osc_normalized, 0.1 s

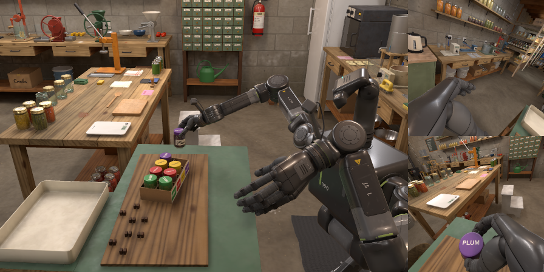R 393 -714 171, 68 -17 -71, -24 -97 0, 48, tips 14 15 124, 24 78 125, 6 78 125, -9 41 58, -21 40 52. L 481 172 446, 58 -57 -59, -73 -68 -5, 96, tips 15 12 123, 21 -106 124, 4 -106 125, -13 -107 122, -28 -104 102. Base. Camera 789 739 871, -30 -85 -43, -94 33 0

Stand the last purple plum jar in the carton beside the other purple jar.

[0.035, 0.113, 0.045, -0.001, 0.001, 0.082, 0.30, 0.000, 0.000, 0.000, 0.000, 0.000, 0.000, 0.000, 0.000, 0.000, 0.000, 0.000, 0.000, 0.000, 0.000, 0.000, 0.000, 0.000, 0.000, 0.000, 0.000, 0.000, -1.00, 0.000, 0.000, 0.000, 0.000, 0.000, 0.000, 0.000, 0.000, 0.000, 0.000, 0.000, 0.000, 0.000, 0.000, 0.000, 0.000, 0.000, 0.000]
